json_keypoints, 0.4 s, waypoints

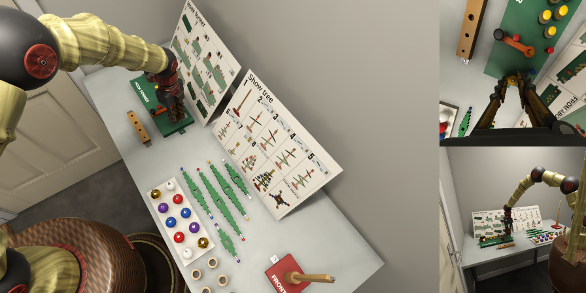R 610 240 61, 0 0 -100, 96 29 0, 24. Base. Camera 350 -272 877, 32 33 -89, 73 -69 1
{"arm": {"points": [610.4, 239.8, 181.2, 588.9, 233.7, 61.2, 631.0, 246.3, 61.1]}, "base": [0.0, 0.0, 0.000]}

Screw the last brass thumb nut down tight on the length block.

{"arm": {"points": [611.2, 238.7, 181.3, 603.3, 245.2, 61.3, 618.6, 232.1, 61.3]}, "base": [0.0, -0.2, 0.000]}
